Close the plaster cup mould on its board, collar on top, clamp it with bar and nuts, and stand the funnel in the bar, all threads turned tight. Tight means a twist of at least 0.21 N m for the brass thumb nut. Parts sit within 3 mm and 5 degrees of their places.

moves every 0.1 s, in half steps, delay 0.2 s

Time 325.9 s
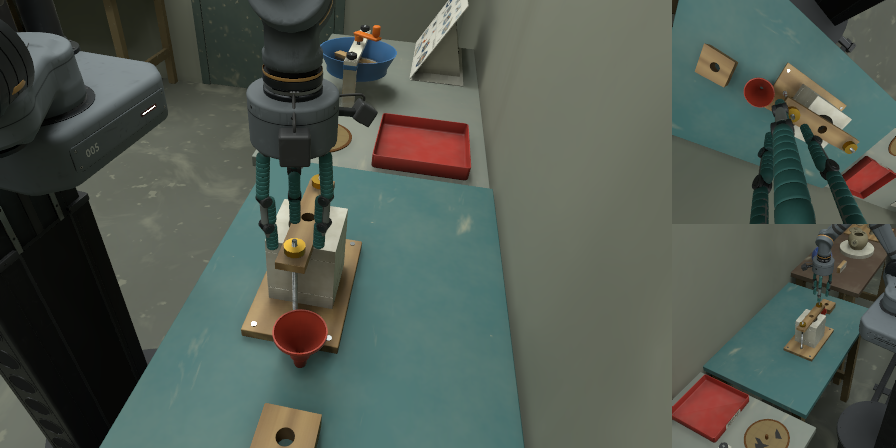C539 R491600366500600501405500530063e449486362

R507552453499416499500e524532476
R504570469499428499500e532542483
R501580484500442500500e538548488
R503576494500468500500
R501564499500490497500
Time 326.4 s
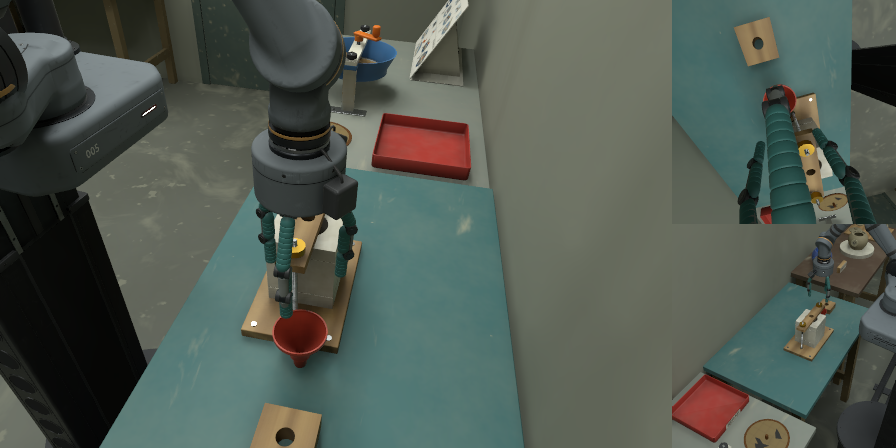C539 R493614355499600500408499460098e458496357

R500540500
R497514500
R500502500
hold
hold
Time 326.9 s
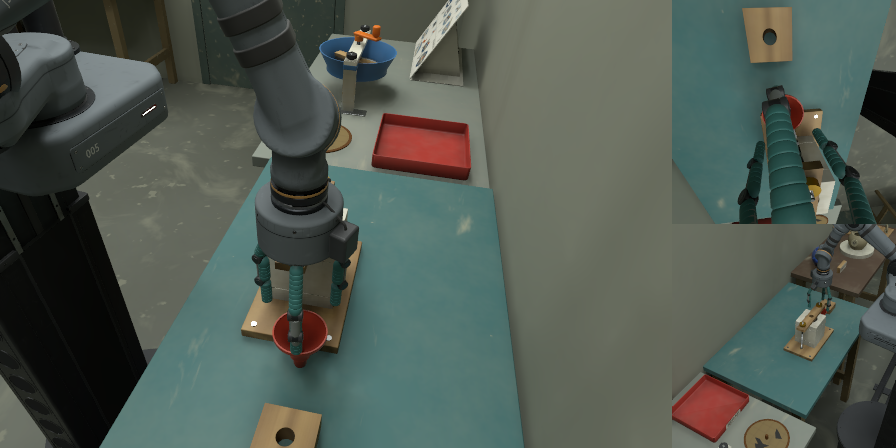C539 R493626355500600500413500451098e462502356

hold
R499522501
R500546503
R501552501
R501544501500500500469
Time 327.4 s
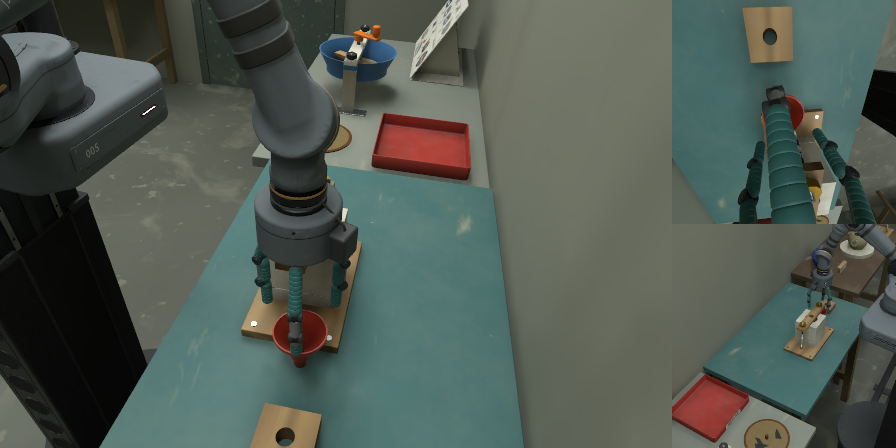C539 R493627355500600500413500452098e463503356

R500526500
R500510500
R500502500
hold
hold
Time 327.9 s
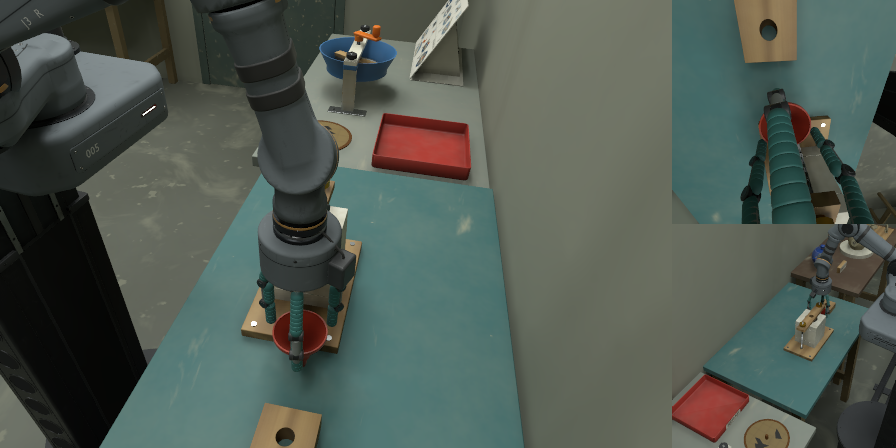C539 R494637355500600500413500451082e468510356

hold
hold
R500472500
R500440500
R501414499
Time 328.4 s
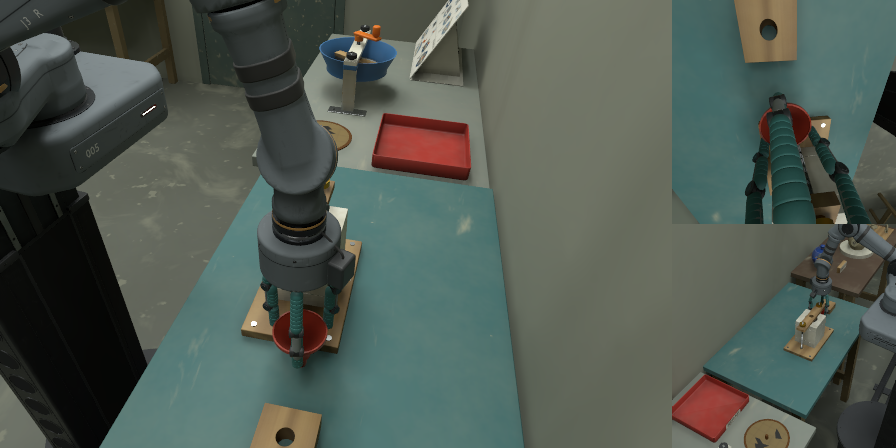C539 R493637355500600500413500451076e468510356

R500404500
R500400500500500503500
R501402501
R500402508
R500404518
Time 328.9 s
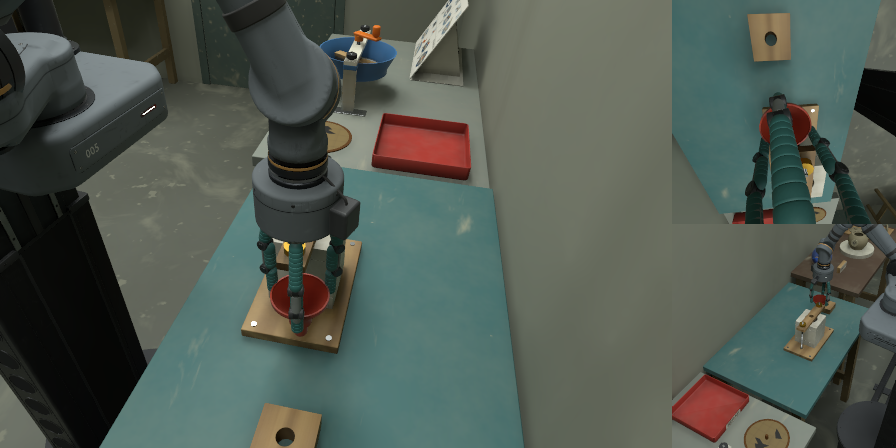C539 R493615355500600500413500451076e457495357

R502410537
R503420554
R504436573
R504452589
R503474596
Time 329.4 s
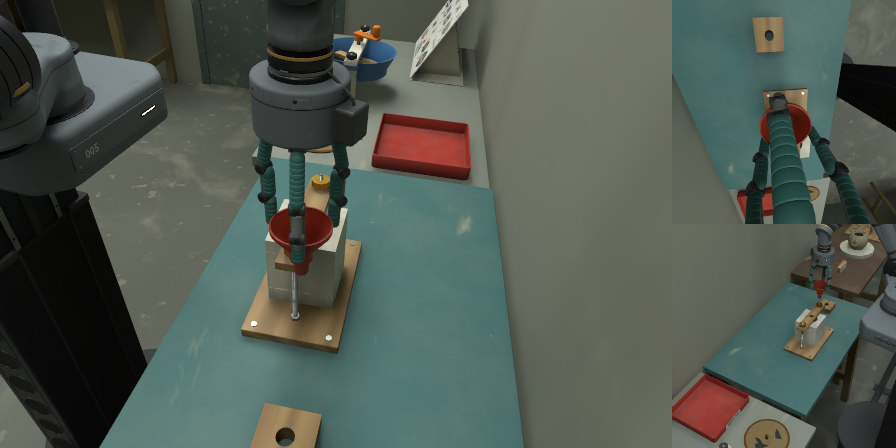C539 R494588364500600500413500451076e444482363

R503492599
R501516595500500500500e518510540
R500534584
R500544554
R501546525
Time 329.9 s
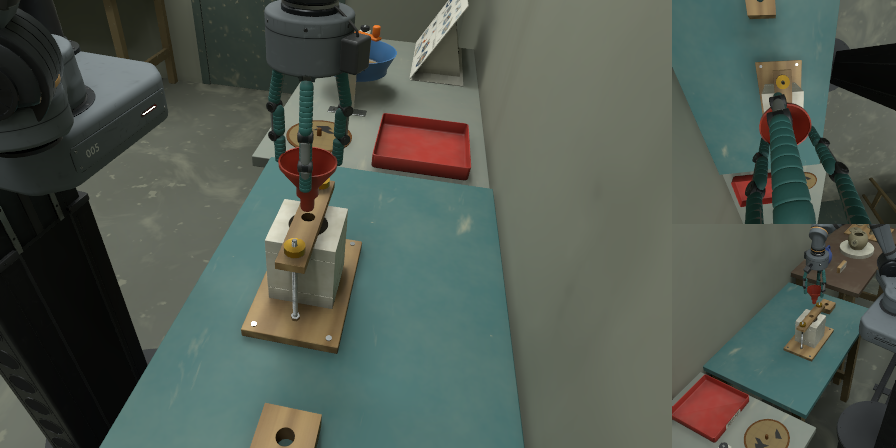C539 R494586390499600499413499452076e448482375

R502534507
R500518500
hold
R499502499
hold
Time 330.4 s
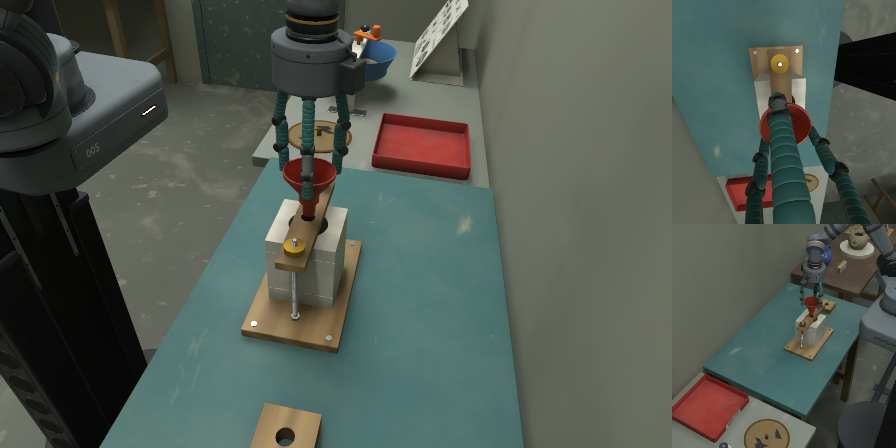C539 R494594395499600500413499452076e451485377

hold
R500500500
hold
hold
R501504501
R501506501
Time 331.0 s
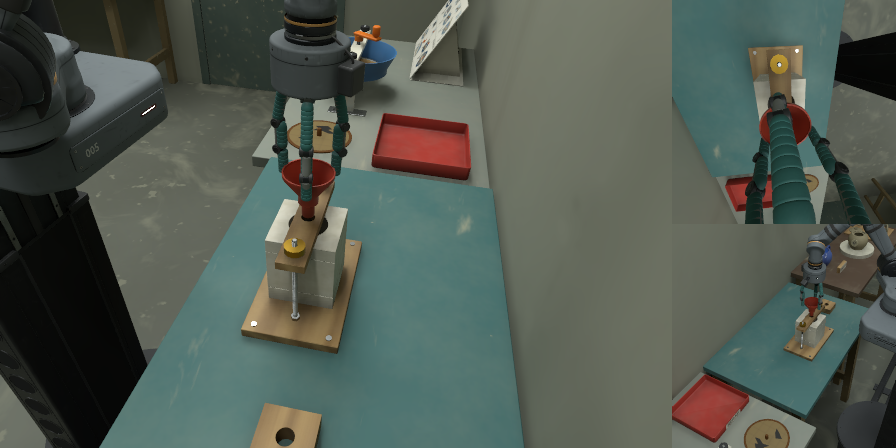C539 R494595395500600500413499452076e451485377

R501508501
R500510500
R497512500
R500514500503500500500
R500522500
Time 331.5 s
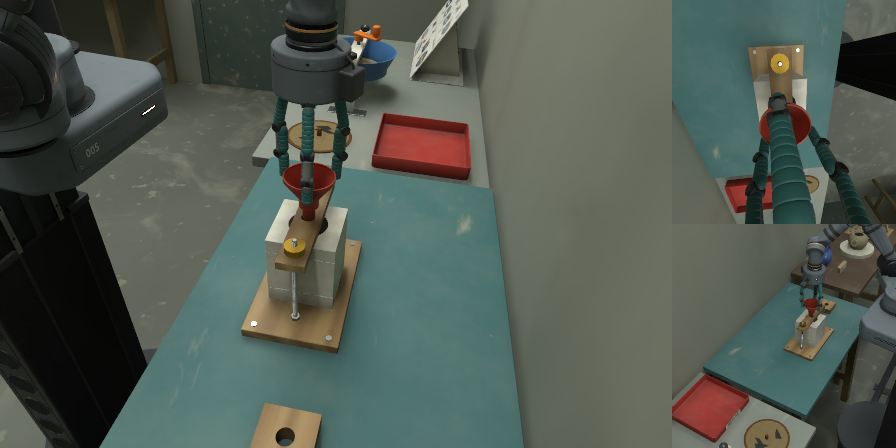C539 R494597395499600500413499451076e452486378

R500528500500500500500
R500524500
R500514500
hold
hold
